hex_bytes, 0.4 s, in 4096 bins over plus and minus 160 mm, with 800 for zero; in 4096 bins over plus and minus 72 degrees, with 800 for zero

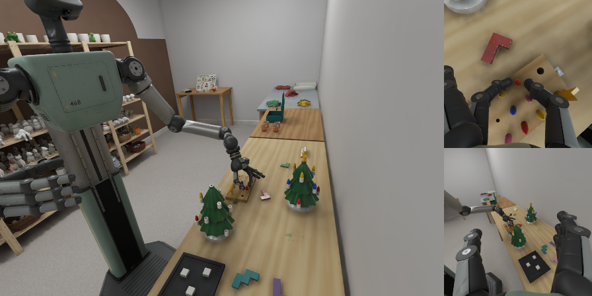R -339 195 352, 72 11 69, 69 3 -73, 126, tips 0 -75 145, 23 74 147, 0 74 147, -23 74 147. L 69 642 897, 27 84 -48, -87 -1 -50, 20, tips 0 20 145, 23 -102 129, 0 -18 147, -23 -101 130. Base. Camera 688, -4 42 91, 100 9 0

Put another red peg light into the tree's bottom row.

8008008008008008000008008008008008008008008008008008008007D680A83C800800800FFF8007A6800800800800800867801800800800800800800
